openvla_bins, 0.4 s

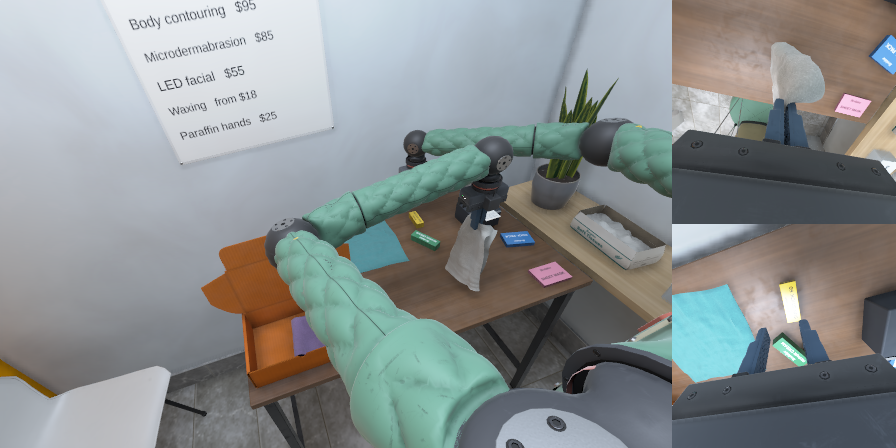R 296 -113 1207, 11 77 63, 96 -24 12, 39. L 385 -1 870, 11 76 64, 95 -27 16, 3. Base. Camera 856, -12 -76 -64

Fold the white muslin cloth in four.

128 128 128 128 128 128 90 157 132 142 128 128 128 0 128 128 128
